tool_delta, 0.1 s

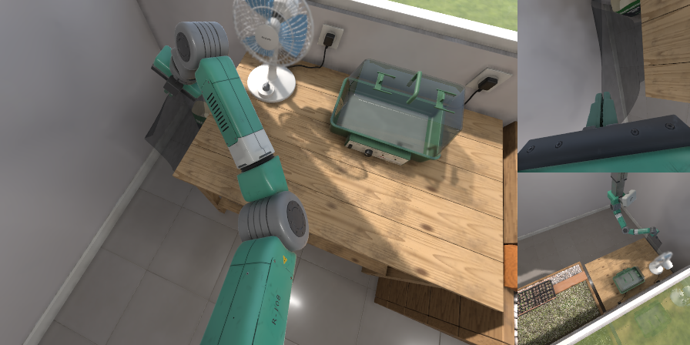R -234 445 407, -59 77 25, 71 64 -29, 2. Base. Camera 725, 0 93 36, 100 0 0

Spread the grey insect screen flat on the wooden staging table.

R500555489502499500504 B500500500
